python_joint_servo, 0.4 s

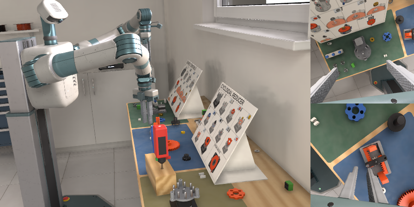R joints 105 14 -116 112 95 -64 36, 502 -5 56, 0 0 -100, 84 -54 0, 24. L joints 111 59 -83 117 112 -106 63, 484 321 311, 0 -1 -100, 1 -100 1, 128. Torso joints 635. Base. Camera 716 -1596 606, -10 96 -28, 99 9 -6
right.servo_j([1.827, 0.237, -2.032, 1.953, 1.660, -1.112, 0.633])
right.gripper.move(0.024)
left.servo_j([1.941, 1.022, -1.454, 2.039, 1.948, -1.855, 1.093])
left.gripper.move(0.128)
torso.move(0.635)
base.move(0.000, 0.000, 0.000)

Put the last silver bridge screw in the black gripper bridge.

right.servo_j([1.858, 0.419, -2.084, 2.058, 1.631, -1.104, 0.772])
left.servo_j([1.941, 1.021, -1.453, 2.038, 1.949, -1.855, 1.094])
